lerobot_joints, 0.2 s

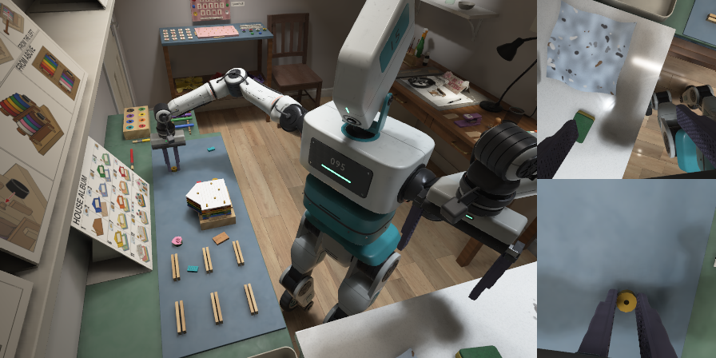R joints 38 96 -59 74 -79 72 -86, 304 -679 25, 0 0 -100, 90 -45 0, 24. L joints 12 135 21 106 -36 103 -153, 287 334 403, 0 0 -100, 0 -100 0, 128. Torso joints 380. Base. Camera 767 374 912, -53 -54 -65, -73 68 3
{"right_j1.pos": 38.1, "right_j2.pos": 96.5, "right_j3.pos": -59.1, "right_j4.pos": 74.0, "right_j5.pos": -78.7, "right_j6.pos": 71.6, "right_j7.pos": -86.3, "right_grip.pos": 19, "left_j1.pos": 11.6, "left_j2.pos": 135.4, "left_j3.pos": 20.8, "left_j4.pos": 106.1, "left_j5.pos": -35.8, "left_j6.pos": 102.7, "left_j7.pos": -153.1, "left_grip.pos": 100, "t1.pos": 379.9, "forward.pos": 0.0, "left.pos": 0.0, "turn_left.pos": 0.0}

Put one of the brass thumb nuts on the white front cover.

{"right_j1.pos": 38.9, "right_j2.pos": 96.7, "right_j3.pos": -57.1, "right_j4.pos": 76.5, "right_j5.pos": -80.2, "right_j6.pos": 73.8, "right_j7.pos": -85.6, "right_grip.pos": 0, "left_j1.pos": 11.6, "left_j2.pos": 135.4, "left_j3.pos": 20.8, "left_j4.pos": 106.1, "left_j5.pos": -35.8, "left_j6.pos": 102.7, "left_j7.pos": -153.1, "left_grip.pos": 100, "t1.pos": 380.0, "forward.pos": 0.0, "left.pos": 0.0, "turn_left.pos": 0.0}
